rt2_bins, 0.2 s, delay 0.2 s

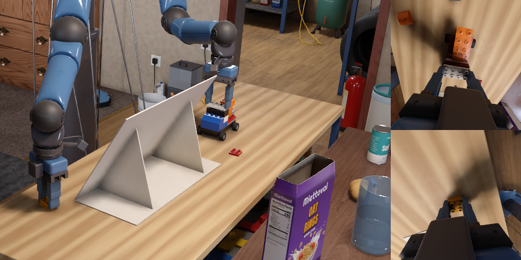R 343 -695 879, 0 0 -100, -96 28 0, 31. L 472 -40 972, 0 0 -100, 100 0 0, 57. Base. Camera 1268 -1771 1687, -41 82 -39, 88 47 7

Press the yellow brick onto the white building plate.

0 128 128 128 128 128 128 254 128 128 134 128 128 128 128 128 128 128
